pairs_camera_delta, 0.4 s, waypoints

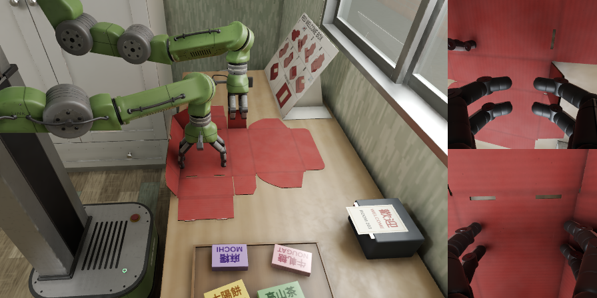R -65 35 931, 0 76 65, -100 4 -4, 111, tips 18 -63 147, 18 64 146, -18 63 147, -18 -63 147. L 44 -107 1002, 1 88 47, -6 -47 88, 25, tips 19 20 131, 18 -21 131, -18 -20 131, -18 21 131. Base. Camera 646, 0 -76 -65

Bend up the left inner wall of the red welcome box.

R: position x=-6 y=+18 z=+12 rotation rx=-0.3 ry=-0.1 rz=+0.0 grip=-15 thumb thumb_x=+0 thumb_y=+0 thumb_z=-1 index index_x=+0 index_y=-12 index_z=+3 middle middle_x=+0 middle_y=+0 middle_z=+1 ring ring_x=+0 ring_y=+9 ring_z=+2 | L: position x=-18 y=-35 z=+34 rotation rx=+0.1 ry=+0.4 rz=+0.4 grip=+21 thumb thumb_x=+0 thumb_y=+11 thumb_z=+1 index index_x=+0 index_y=-10 index_z=+0 middle middle_x=+0 middle_y=-11 middle_z=+0 ring ring_x=+0 ring_y=+10 ring_z=+0
